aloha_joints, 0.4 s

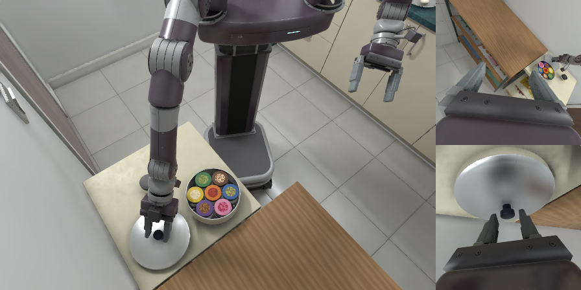R joints 22 81 19 51 1 -7 -1, 621 -418 48, 55 -23 -80, 38 93 0, 45. L joints 32 -7 63 116 -63 -54 -159, 405 216 317, 76 -37 -53, -32 -93 18, 94. Torso joints 908. Base. Camera 846 -286 889, -51 9 -86, 16 99 1
[0.565, -0.131, 1.103, 2.023, -1.097, -0.940, -2.770, 1.00, 0.388, 1.406, 0.326, 0.892, 0.016, -0.121, -0.021, 0.48, 0.908, 0.000, 0.000, 0.000]

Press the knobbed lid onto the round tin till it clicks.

[0.565, -0.131, 1.103, 2.023, -1.098, -0.941, -2.771, 1.00, 0.387, 1.457, 0.315, 0.854, 0.016, -0.124, -0.021, 0.48, 0.908, 0.000, 0.000, 0.000]
